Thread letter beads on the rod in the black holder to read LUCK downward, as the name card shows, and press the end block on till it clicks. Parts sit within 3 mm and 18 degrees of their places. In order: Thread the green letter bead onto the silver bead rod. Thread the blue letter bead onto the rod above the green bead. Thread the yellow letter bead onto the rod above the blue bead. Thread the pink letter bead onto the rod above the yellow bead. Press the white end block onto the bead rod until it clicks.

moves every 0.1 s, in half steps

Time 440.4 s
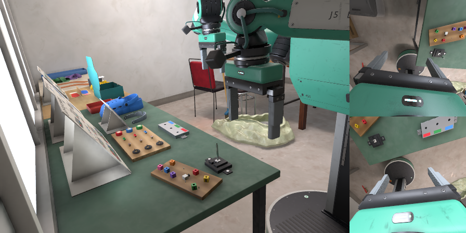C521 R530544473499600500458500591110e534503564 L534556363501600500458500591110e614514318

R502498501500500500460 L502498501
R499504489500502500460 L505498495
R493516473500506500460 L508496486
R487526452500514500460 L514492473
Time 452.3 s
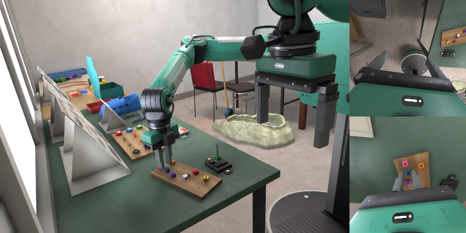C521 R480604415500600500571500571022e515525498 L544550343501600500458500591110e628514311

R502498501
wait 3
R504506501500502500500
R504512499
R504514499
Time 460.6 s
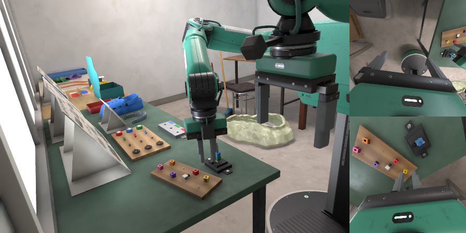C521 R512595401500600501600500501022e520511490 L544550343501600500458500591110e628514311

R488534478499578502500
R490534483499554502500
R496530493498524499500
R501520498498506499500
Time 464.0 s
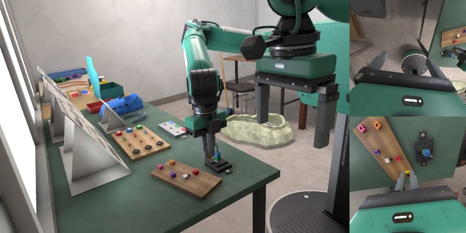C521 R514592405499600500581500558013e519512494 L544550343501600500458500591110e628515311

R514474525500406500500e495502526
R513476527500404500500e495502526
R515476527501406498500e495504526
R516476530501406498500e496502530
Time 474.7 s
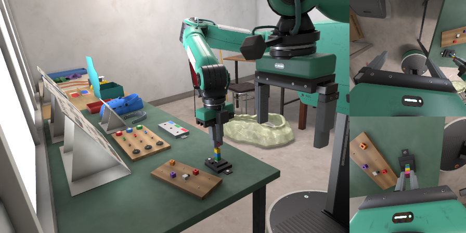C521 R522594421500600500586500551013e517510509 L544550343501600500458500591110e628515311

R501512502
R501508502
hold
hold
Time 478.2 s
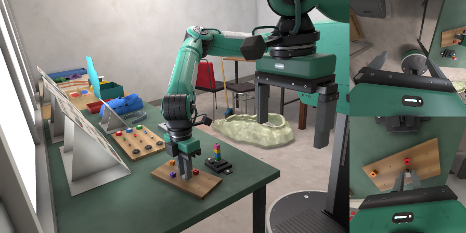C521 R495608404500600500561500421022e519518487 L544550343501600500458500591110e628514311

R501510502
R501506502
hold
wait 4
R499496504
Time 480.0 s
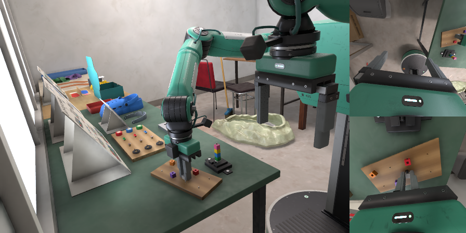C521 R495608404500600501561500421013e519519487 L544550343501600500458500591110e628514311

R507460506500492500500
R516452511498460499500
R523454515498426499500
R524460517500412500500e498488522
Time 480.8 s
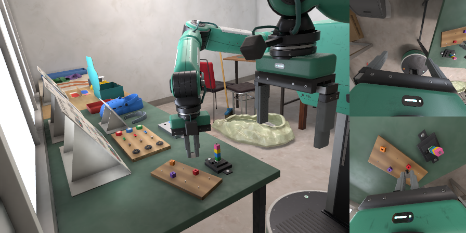C521 R503593409499600500599501516013e518512496 L544550343501600500458500591110e628515311

R520478516500408500500
R521478514501410498500e498500514
R523480515501410498500
R523480513500408500500
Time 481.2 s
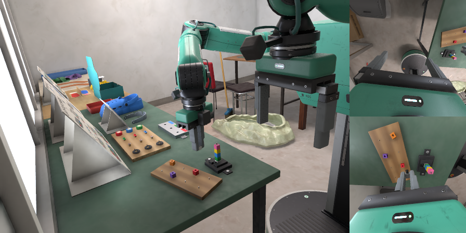C521 R508588412500600500566500576013e517512501 L544550343501600500458500591110e628515311

R522480517500408500500
R524480517500410500500
R526480518500410500500e497504518
R528480518500410500500e499498518
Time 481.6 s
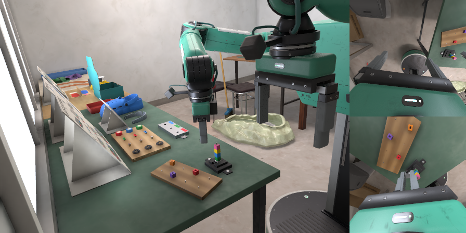C521 R512584415499600500502500600013e517513506 L543550343501600500458500591110e628515311

R531480521500412500500e498500520
R538486526500422500500e498504522
R538494526501438498500e498504522
R528506518501464498500
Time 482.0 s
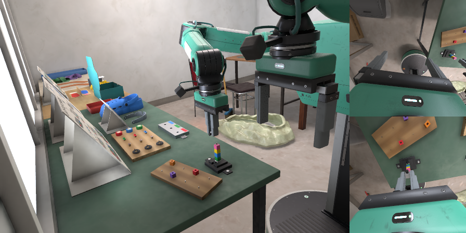C521 R520582420500600500451500587013e516513511 L544550343501600500458500591110e628515311

R514516510
R505516504
R501506502
R501500502
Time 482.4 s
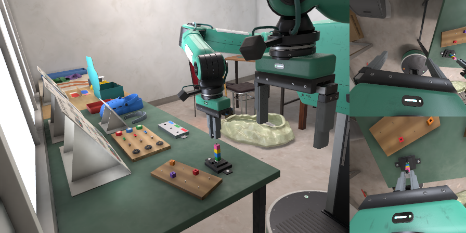C521 R521585421500600500450500586013e516514512 L543550343501600500458500591110e628515311

hold
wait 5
R502500501
R504504501
R503508503
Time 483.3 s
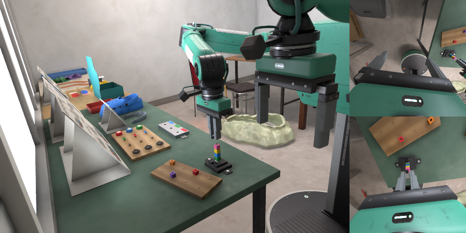C521 R521586421500600500450500586013e516514511 L544550343501600500458500591110e628515311

R503510503
R504510501
R504510501
R503510503
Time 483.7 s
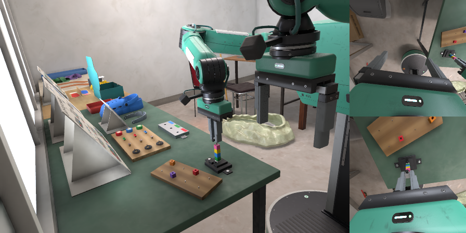C521 R522589421500600500450500586013e516515511 L544550343501600500458500591110e628515311

R501510502
R501508502
R501506502
R501504502
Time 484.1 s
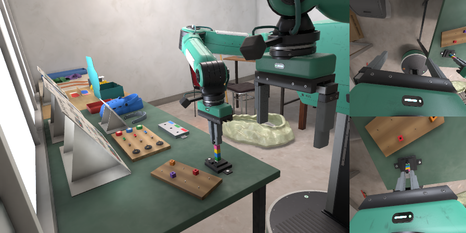C521 R522591421500600500450500586013e515517511 L544550343501600500458500591110e628515311

R501504502
R501506502
R502506501
R502504501
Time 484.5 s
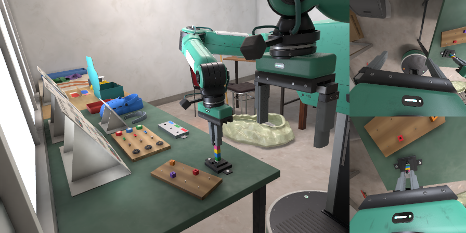C521 R522592421500600500450500586013e515517511 L544550343501600500458500591110e628514311

R501498502
hold
hold
hold
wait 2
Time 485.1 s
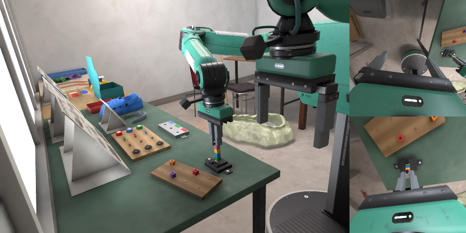C521 R522591421500600500450500586013e515517511 L544550343501600500458500591110e628515311

R499502502
R501506502
R501510502
R501514502
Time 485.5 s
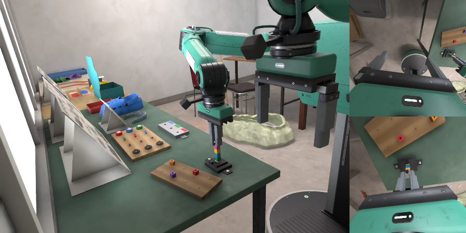C521 R522592421500600500450500586013e515517511 L544550343501600500458500591110e628514311

hold
R501512502
R501504502
R501498502
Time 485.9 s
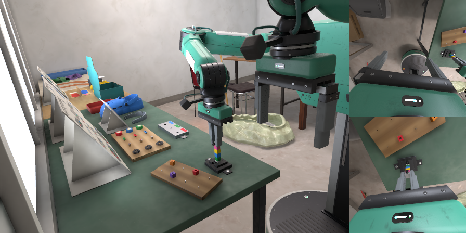C521 R522592421500600500450500586013e515518511 L544550343501600500458500591110e628515311

R501496502
R501492502
hold
hold
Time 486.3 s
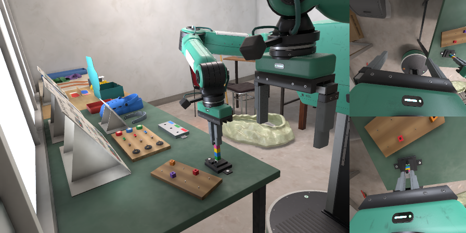C521 R522591421500600500450500586013e515517511 L544550343501600500458500591110e628515311

hold
R501502502
R501504502
R501504502
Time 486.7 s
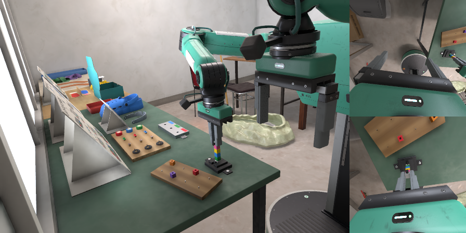C521 R522592421500600500450500586013e515518511 L544550343501600500458500591110e628514311

hold
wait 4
R502502501
hold
hold
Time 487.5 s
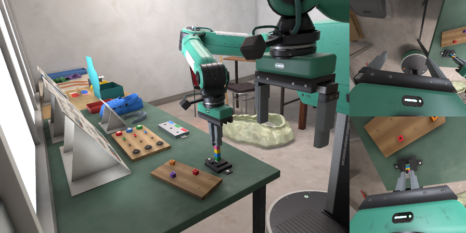C521 R522592421500600500450500586013e515518511 L544550343501600500458500591110e628514311

hold
R501498502
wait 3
R502498501500500500519
hold
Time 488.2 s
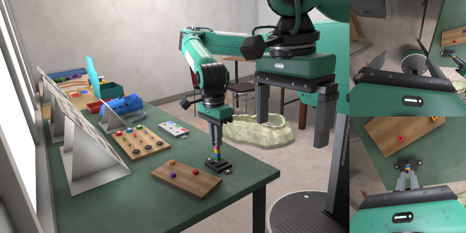C521 R522592420500600500450500586024e515518511 L544550343501600500458500591110e628515311

hold
hold
R501492502
R501476502
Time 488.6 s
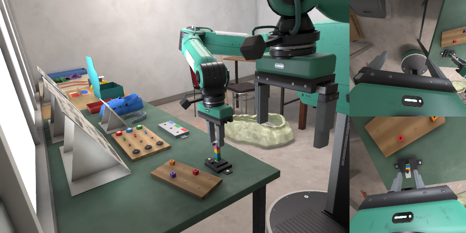C521 R522591420500600500450500586032e515517511 L543550343501600500458500591110e628515311

R501456502
R501436502
R507426504
R521428508
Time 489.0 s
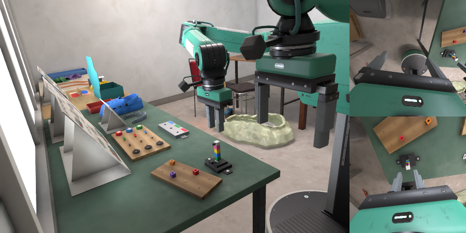C521 R523577421500600500450500587032e516512512 L544550343501600500458500591110e628514311

R532438511e510466509
R538450513e509468511
R538464513498500499500
R532476511
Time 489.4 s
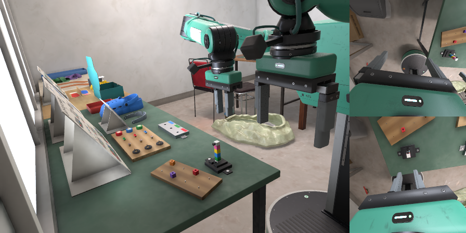C521 R531568423500600499450501586032e518505515 L544550343501600500458500591110e628514311

R523484509500500500500
R511492505
hold
hold
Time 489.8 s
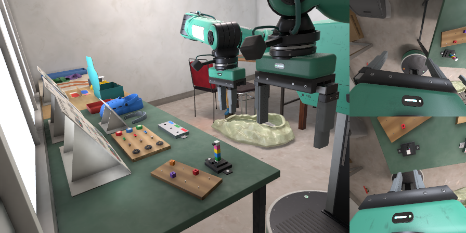C521 R532566424500600500450500586032e519504516 L544550343501600500458500591110e628515311

hold
hold
hold
hold
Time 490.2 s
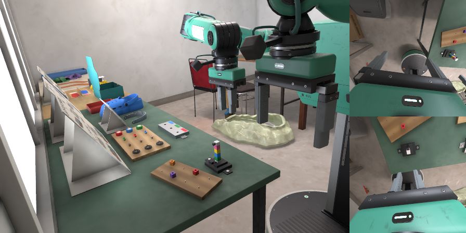C521 R532566424500600500450500586032e519504516 L544550343501600500458500591110e628515311

hold
hold
hold
hold
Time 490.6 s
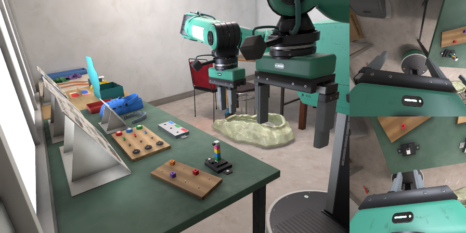C521 R532566424500600500450500586032e519504516 L544550343501600500458500591110e628515311

done
